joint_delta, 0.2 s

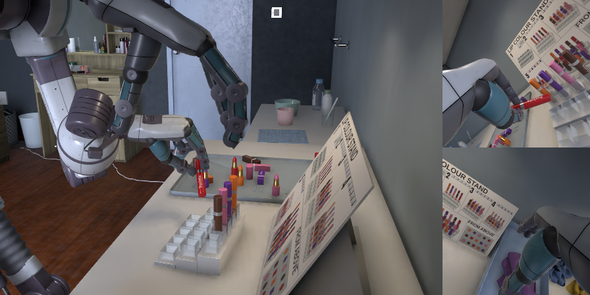R joints 112 75 -80 129 -116 75 -123, 622 -309 332, 0 0 -100, 100 0 0, 119, tips 21 -14 152, 30 130 154, 6 130 155. L joints 27 15 -47 135 -54 -94 36, 532 77 139, 45 39 -80, -84 -11 -52, 2, tips 21 -42 153, 24 -74 155, 9 -56 79. Torso joints 475. Base. Camera 793 -796 462, -22 93 -30, 97 23 0

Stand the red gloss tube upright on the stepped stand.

L532505413473437532439498t501491498i501509498m500500500 B500500500
